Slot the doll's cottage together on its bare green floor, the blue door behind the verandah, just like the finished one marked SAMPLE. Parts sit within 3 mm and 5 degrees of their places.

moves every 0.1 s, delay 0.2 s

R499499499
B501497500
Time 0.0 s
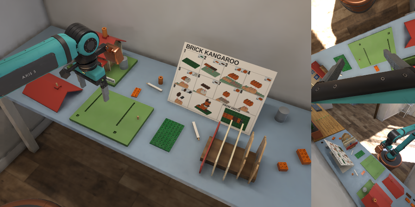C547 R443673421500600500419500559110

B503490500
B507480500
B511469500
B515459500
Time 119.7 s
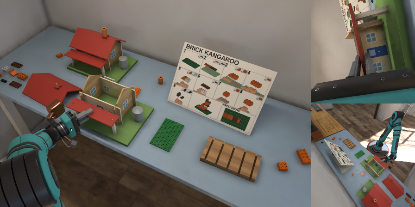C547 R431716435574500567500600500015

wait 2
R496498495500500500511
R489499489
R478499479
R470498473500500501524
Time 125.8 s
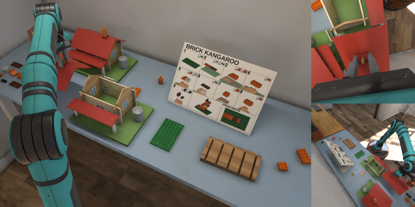C547 R402681473500600500450500413025

R573494472
R572498472
R568501474500499500500
R562504476
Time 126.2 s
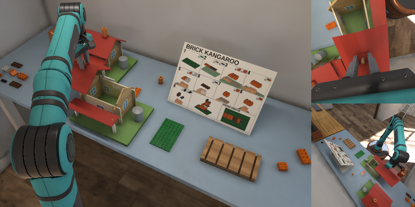C547 R428677464500600500452500412025

R552509480
R541514484500499499500
R526520489
R513524494
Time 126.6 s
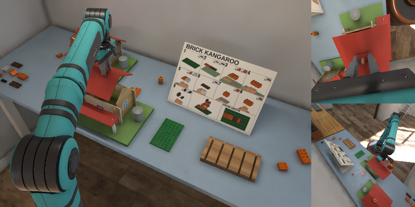C547 R451678456499600500453499412025

R504521497
R501514499
R500506499
hold
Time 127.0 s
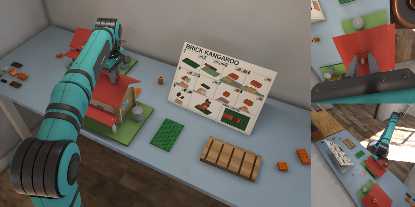C547 R458686453501600499454500411025

hold
hold
R500499498
R500501498
R500502498
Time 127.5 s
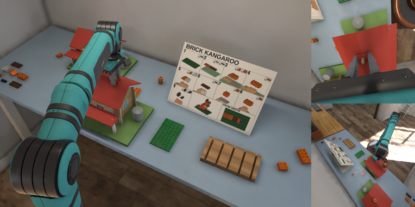C547 R458688453501600500454500411025

R500503498
R500503498
R500504499
R500504499
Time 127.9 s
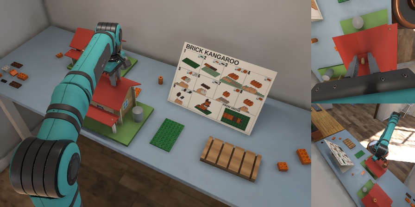C547 R458690453501600500454500411025

R500505499
R499505499
R499505499
R499505499
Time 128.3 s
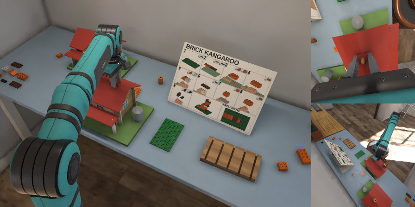C547 R458692453501600499454500411025

R500505499
R500505499
R500505499
R500504499
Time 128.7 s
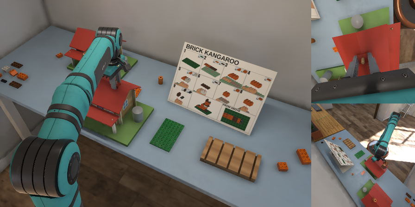C547 R457695453501600500454500411025

R500502499
hold
R500498499
hold
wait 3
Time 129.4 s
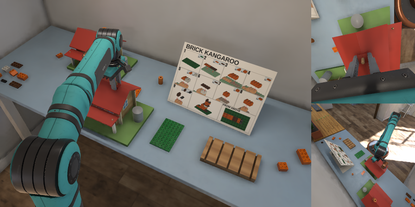C547 R457696453500600500454500411025

hold
R500498498500500500509
R500499498500500500510
R500499498500500500505
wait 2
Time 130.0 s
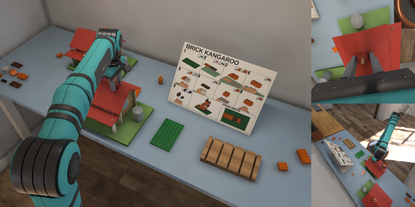C547 R457696453500600500454500411035

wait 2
R500493499500500500511
R500485499
R500474499
R501466499
